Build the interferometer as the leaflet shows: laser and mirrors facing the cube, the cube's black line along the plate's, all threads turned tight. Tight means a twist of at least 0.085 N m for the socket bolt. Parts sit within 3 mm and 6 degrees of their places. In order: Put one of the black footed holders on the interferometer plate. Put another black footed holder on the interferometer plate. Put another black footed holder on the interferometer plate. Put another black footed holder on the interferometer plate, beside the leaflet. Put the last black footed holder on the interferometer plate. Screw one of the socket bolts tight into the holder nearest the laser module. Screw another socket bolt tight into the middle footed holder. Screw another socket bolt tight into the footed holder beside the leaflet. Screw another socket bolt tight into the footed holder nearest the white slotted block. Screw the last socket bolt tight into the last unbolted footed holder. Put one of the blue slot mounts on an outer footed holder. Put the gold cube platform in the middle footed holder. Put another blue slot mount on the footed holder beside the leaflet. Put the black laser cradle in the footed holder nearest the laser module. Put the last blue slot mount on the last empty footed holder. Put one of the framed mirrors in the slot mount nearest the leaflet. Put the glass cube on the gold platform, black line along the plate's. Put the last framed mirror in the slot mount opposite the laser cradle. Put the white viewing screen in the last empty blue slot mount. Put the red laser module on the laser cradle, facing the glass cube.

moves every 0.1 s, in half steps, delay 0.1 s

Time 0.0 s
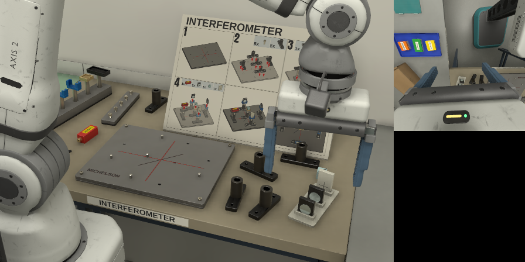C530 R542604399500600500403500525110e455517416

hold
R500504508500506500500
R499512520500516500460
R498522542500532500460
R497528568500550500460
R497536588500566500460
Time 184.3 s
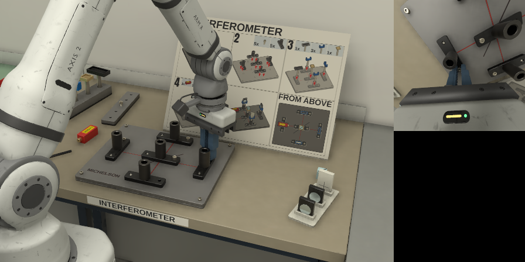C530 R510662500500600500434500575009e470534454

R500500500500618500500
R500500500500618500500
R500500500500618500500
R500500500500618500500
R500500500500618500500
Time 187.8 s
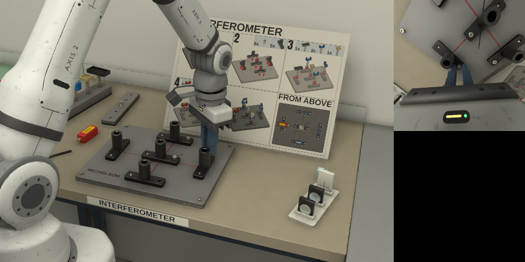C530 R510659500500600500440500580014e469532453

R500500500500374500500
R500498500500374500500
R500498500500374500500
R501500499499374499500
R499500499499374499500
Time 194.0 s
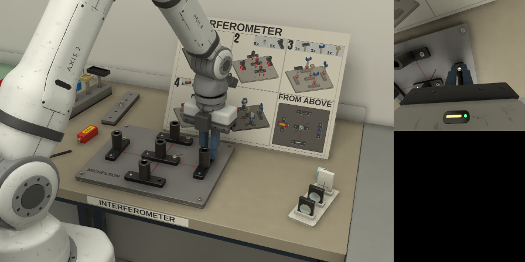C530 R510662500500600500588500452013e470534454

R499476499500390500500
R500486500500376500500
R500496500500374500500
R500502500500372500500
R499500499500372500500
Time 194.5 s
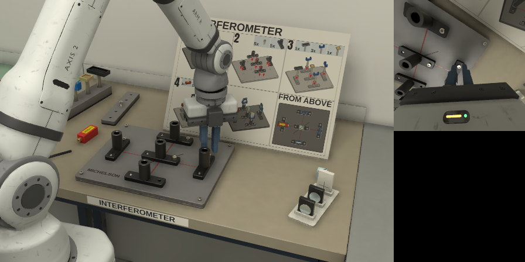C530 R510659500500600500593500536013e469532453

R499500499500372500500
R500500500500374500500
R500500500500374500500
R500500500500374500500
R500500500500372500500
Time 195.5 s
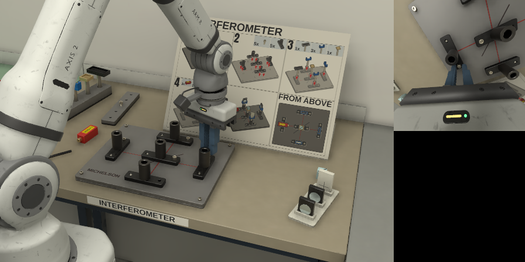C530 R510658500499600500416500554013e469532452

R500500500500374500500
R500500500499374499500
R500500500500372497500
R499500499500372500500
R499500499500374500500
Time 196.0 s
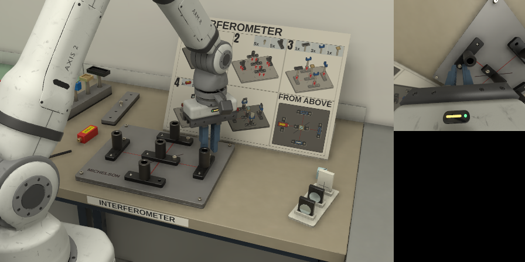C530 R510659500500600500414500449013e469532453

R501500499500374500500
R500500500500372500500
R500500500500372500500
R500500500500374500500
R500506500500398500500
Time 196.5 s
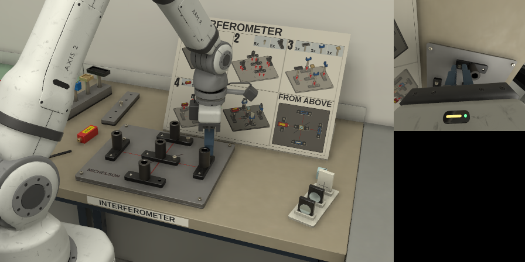C530 R510659500500600500507500400013e469532453

R500516500500442500500
R500520500500478500500
R501512501500494500500
R500502500500498500487
hold
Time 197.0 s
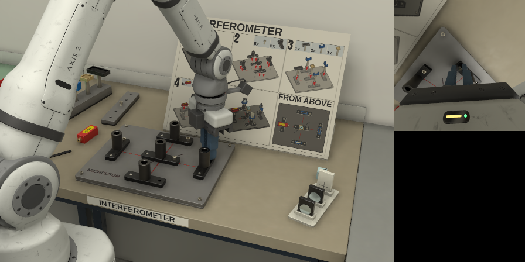C530 R510662500500600500553500415013e470534454

hold
hold
R499500501500526500500
R499500501500572500500
R499500501500612500500
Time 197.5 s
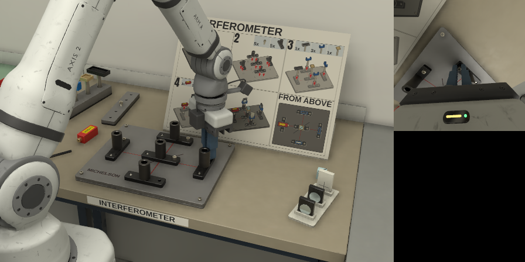C530 R510662500500600500549500413009e470534454

R499500501500628500500
R499500501500630500500
R499500501500628500500
R499500501501628499500
R499500501501630499500
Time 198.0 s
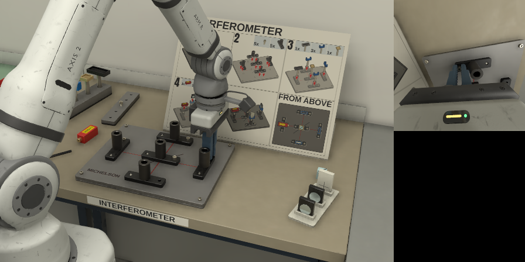C530 R510662500500600499450499413009e470534454

R499500501501630501500
R499500501501630501500
R499500501501630501500
R499500501500628500500
R499500501500628500500
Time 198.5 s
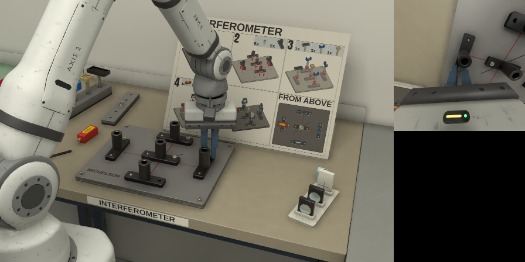C530 R510662500500600500400500507009e470534454

R499500501500628500500
R500500503500628500500
R500500503500628500500
R501500501501628499500
R501500501501628499500
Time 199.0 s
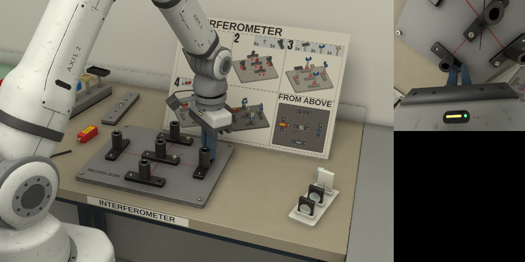C530 R510662500500600499461501592009e470534454

R501500501501628499500
R500500500501628501500
R500500500501628501500
R500500500500628500500
R500500500500628500500
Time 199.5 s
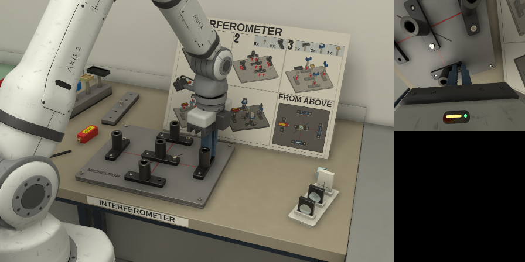C530 R510662500499600500566501575009e470534454

R500500500500628500500
R500500500500628500500
R500500500500628500500
R500500500500600500500
R500500500500554500500
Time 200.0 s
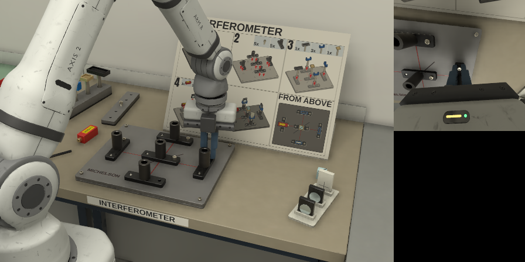C530 R510662500500600500597500475009e470534454

hold
hold
hold
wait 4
R500502500500500500510
R500502500500500500505
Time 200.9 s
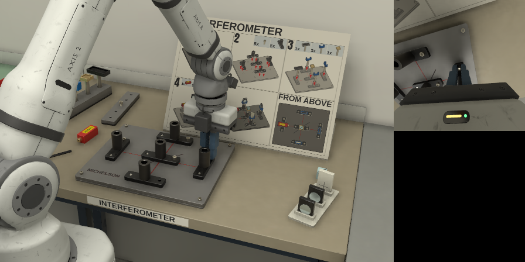C530 R510662500500600500588500453009e470534454

hold
hold
hold
R500498500
R500492500500474500500
R500480500500428500500
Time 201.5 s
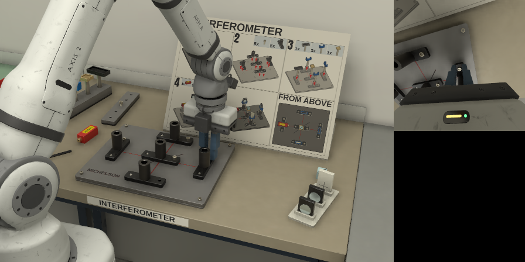C530 R510662500500600500588500453014e470534454

R500478500500390500500
R500486500500374500500
R500498500500372500500
R500500500500374500500
R499500499500374500500
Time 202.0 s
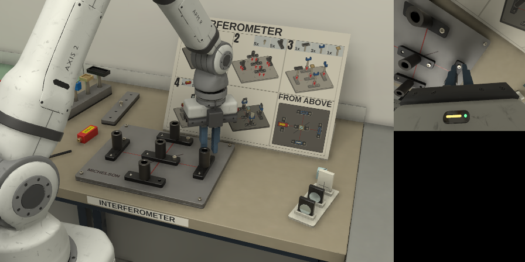C530 R510659500500600500593500537014e469532453

R499500499500372500500
R500500500500372500500
R500500500500374500500
R500500500500374500500
R500500500500374500500
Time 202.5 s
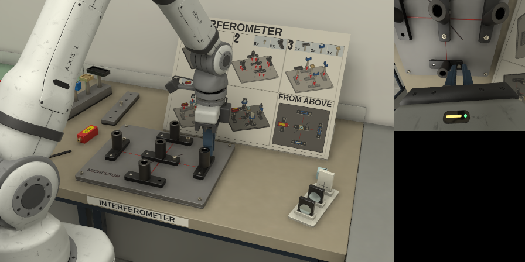C530 R510659500500600500510500600014e469532453

R500498500500372500500
R500498500500372500500
R500500500500372500500
R500500500500374500500
R500500500500374500500
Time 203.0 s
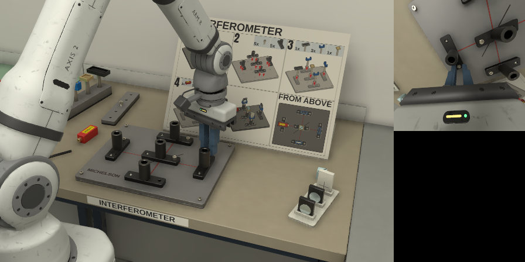C530 R510659500500600500415500553014e469532453

R500500500500374500500
R500500500500372500500
R500500500500372500500
R499500499501374499500
R499500499501374499500
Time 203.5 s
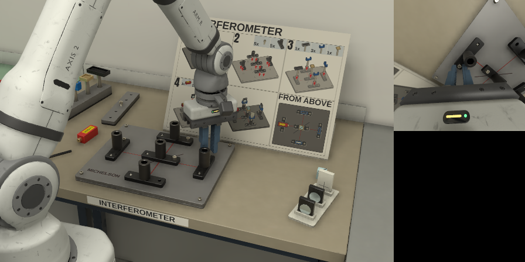C530 R510659500499600500414499449014e469533453

R500500500499372499500
R501498501499372499500
R500500500500374500500
R501498499500374500500
R501506499500398500500
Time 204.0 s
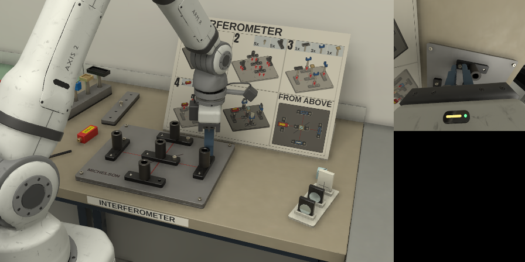C530 R510659500500600500507500400014e469532453

R500518500500440500500
R500524500500478500500
R500514500500494500500
R500504500500498500486
hold
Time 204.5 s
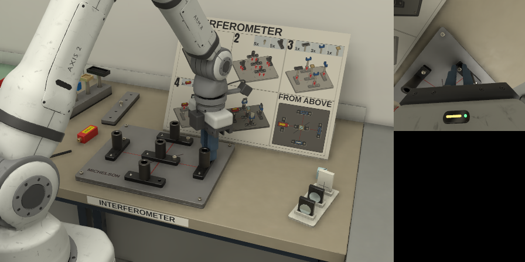C530 R510662500500600500553500415014e470534454

hold
hold
R499502501500526500500
R499502501500574500500
R499502501501612501500
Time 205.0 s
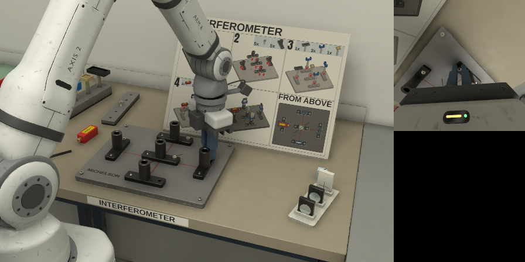C530 R510662500500600500549500413008e470534454

R499502501500628500500
R499502501500630500500
R499502501500630500500
R499502501500630500500
R499502501500630500500
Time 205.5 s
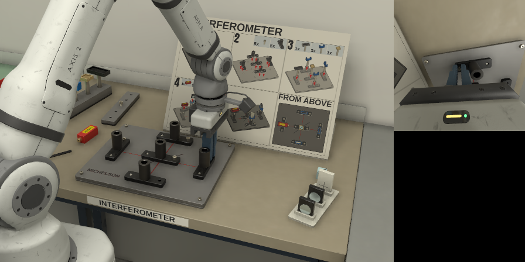C530 R510662500500600500450500413008e470534454

R499502501500630500500
R499502501500630500500
R499502501500630500500
R499502501500630500500
R499502501500630500500
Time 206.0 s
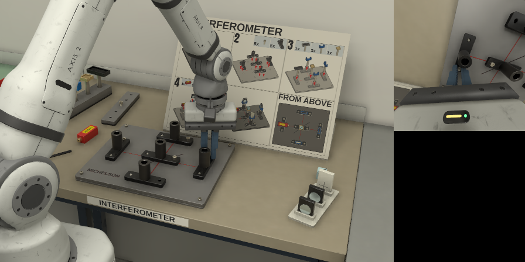C530 R510662500500600500400500506008e470534454

R499502501500630500500
R499502501500630500500
R500502503500630500500
R500502503500628500500
R501502501500628500500
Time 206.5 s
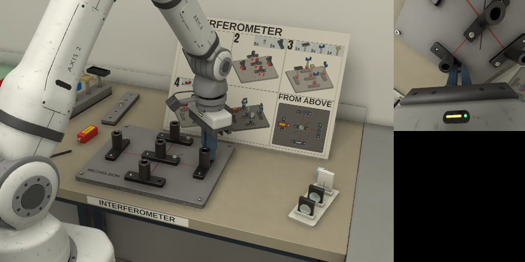C530 R510662500500600500461500592008e470534454

R501502501500628500500
R500502500500630500500
R500502500500630500500
R500502500500628500500
R500502500500628500500
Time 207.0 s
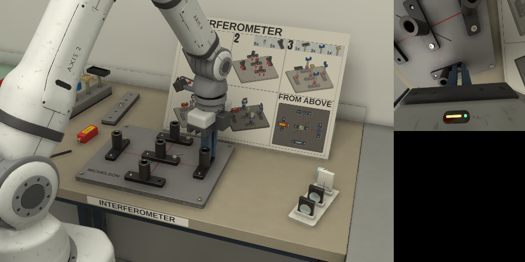C530 R510662500500600500565500576009e470534454

R500502500500630500500
R500502500500630500500
R500502500500628500500
R500502500500602500500
R500502500500556500500
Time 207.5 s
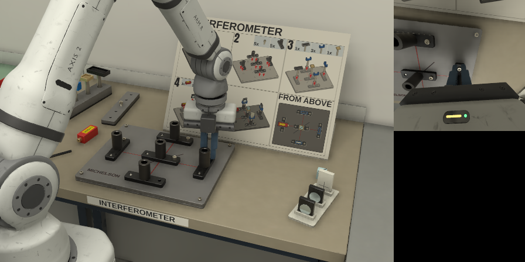C530 R510662500500600500597500476008e470534454

hold
hold
hold
R500502500500500500510
R500502500500500500505
hold
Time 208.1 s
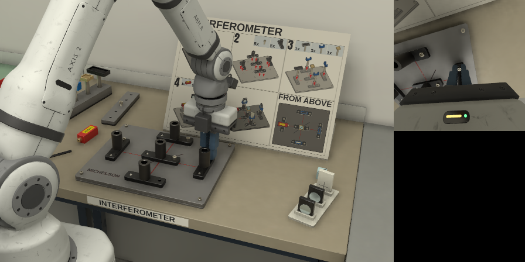C530 R510662500500600500588500453008e470534454

hold
R499494501500474500500
R500482500500428500500
R500476500500392500500
R499484499500380500500
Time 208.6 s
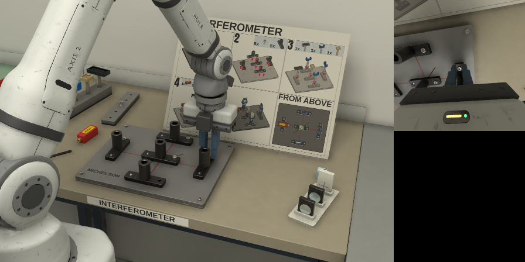C530 R510661500500600500596500471013e470533454

R500496500500378500500
R500500500500378500500
R500500500500378500500
R500500500500378500500
R500500500500376500500
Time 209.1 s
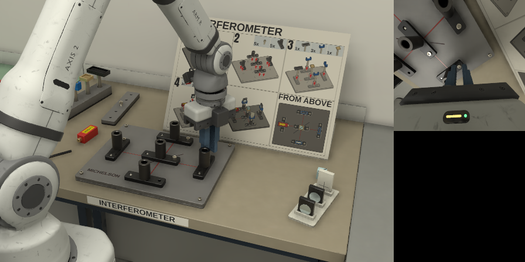C530 R510659500500600500572500569013e469532453

R500500500500378500500
R499498499500378500500
R500498500500378500500
R500508500500400500500
R500522500500444500500
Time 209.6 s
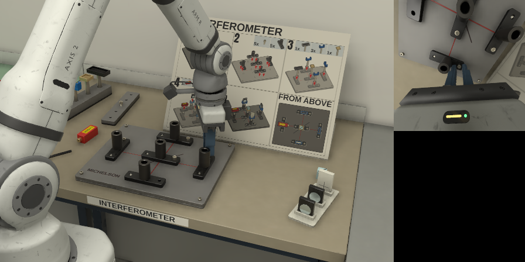C530 R510659500500600500475500597013e469532453

R500526500500478500500
R500516500
R500504500500498500487
hold
hold
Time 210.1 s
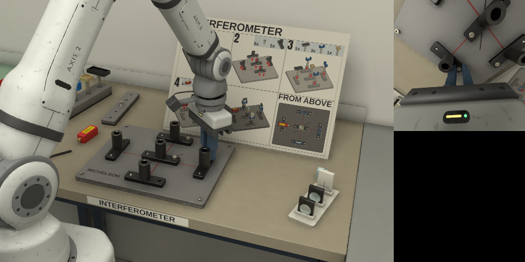C530 R510662500500600500450500586011e470534454

R499504501500500500500
R499504501500526500500
R499504501500574500500
R499504501500612500500
R501504501500628500500
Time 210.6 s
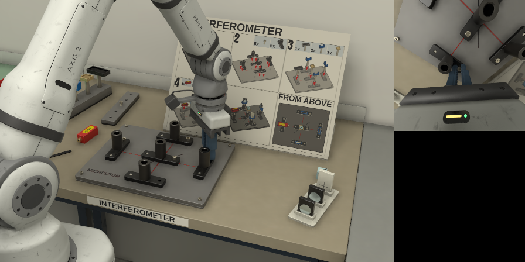C530 R510662500500600500468500595009e470534454

R501504501500632500500
R501504501500632500500
R501504501500632500500
R501504501500632500500
R500504500500604500500
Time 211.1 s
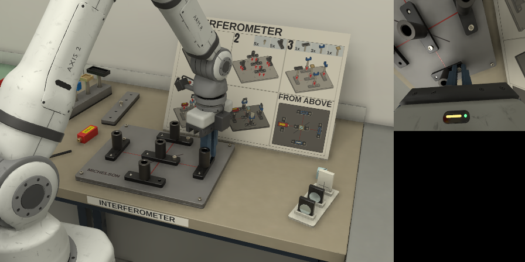C530 R510662500500600500570501571009e470534454

R500504500500556500500
hold
hold
hold
R500504500500502500510
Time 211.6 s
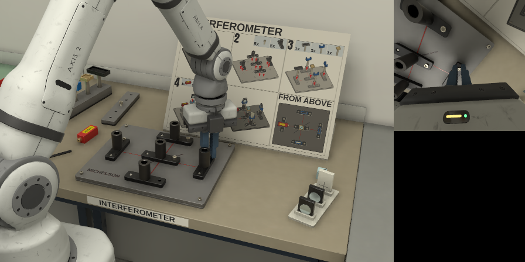C530 R510662500500600500595500532008e470534454

R500504500500500500505
hold
R496504498500500500500
R499494499
R499478499
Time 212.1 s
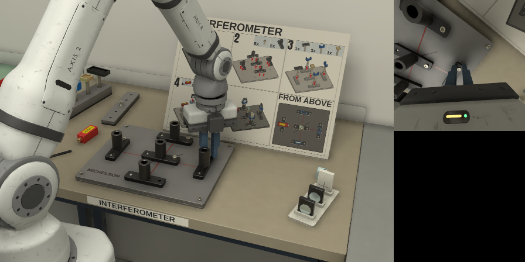C530 R510662500500600500595500531013e470534454

R500452500
R500426500
R499420501500498500500
R497432503500496500500
R488456517500482500510
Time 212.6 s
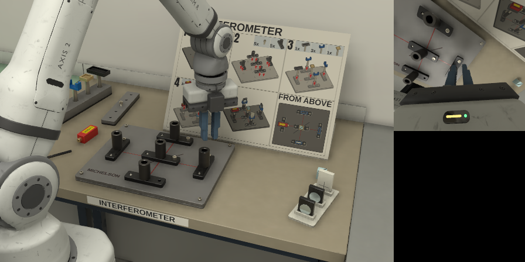C530 R509648500500600500595500532013e465529448

R472474537500462500500
R448490562499438501500
R430502581499416501500
R420512596500400500500
R414518601500394500500
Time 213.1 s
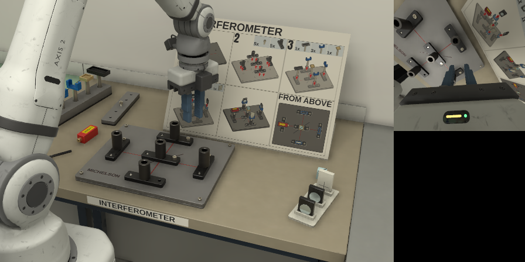C530 R498644514500600499569501573023e460528451

R414522601500392500500
R414524601501392501500
R414526601501392501500
R414528601501394501500
R414530601500392500500
